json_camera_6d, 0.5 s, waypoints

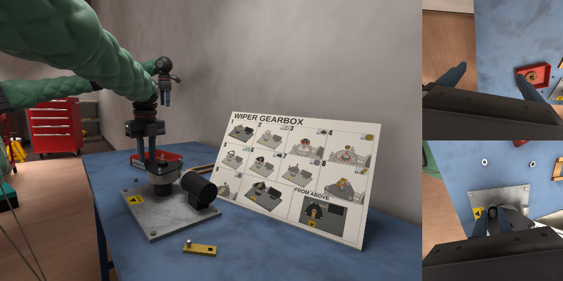R -205 55 660, -3 97 22, 75 -12 66, 22. L -261 -209 1168, -3 98 22, 44 21 -87, 110. Camera 1183, 3 -98 -22
{"right": {"position": [-0.205, 0.055, 0.660], "rotation": [-0.666, -0.186, 0.723, 0.745, -0.123, 0.655], "gripper": 0.022}, "left": {"position": [-0.261, -0.209, 1.168], "rotation": [0.897, -0.067, 0.438, 0.441, 0.211, -0.872], "gripper": 0.110}}

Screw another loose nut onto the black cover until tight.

{"right": {"position": [-0.205, 0.055, 0.660], "rotation": [-0.973, 0.017, -0.232, -0.230, -0.221, 0.948], "gripper": 0.022}, "left": {"position": [-0.261, -0.209, 1.168], "rotation": [0.897, -0.068, 0.438, 0.442, 0.211, -0.872], "gripper": 0.110}}
